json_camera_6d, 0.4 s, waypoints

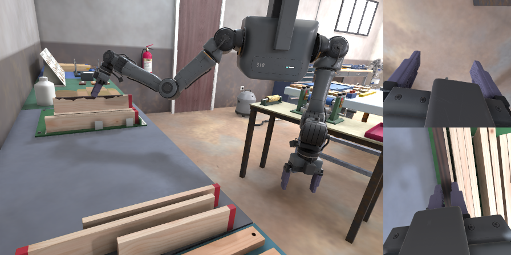R -516 -178 1199, -48 87 9, -47 -34 81, 17. L 387 215 822, -7 93 35, -99 -9 4, 94. Base. Camera 489, 7 -93 -35
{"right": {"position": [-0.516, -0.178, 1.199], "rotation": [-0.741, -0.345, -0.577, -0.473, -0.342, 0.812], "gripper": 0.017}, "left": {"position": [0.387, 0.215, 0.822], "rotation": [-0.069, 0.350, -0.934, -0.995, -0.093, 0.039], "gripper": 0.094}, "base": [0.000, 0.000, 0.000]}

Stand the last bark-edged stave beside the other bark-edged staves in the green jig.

{"right": {"position": [-0.551, -0.212, 1.304], "rotation": [-0.741, -0.345, -0.575, -0.469, -0.346, 0.812], "gripper": 0.000}, "left": {"position": [0.386, 0.215, 0.822], "rotation": [-0.069, 0.349, -0.934, -0.995, -0.093, 0.039], "gripper": 0.094}, "base": [-0.002, -0.001, 0.000]}
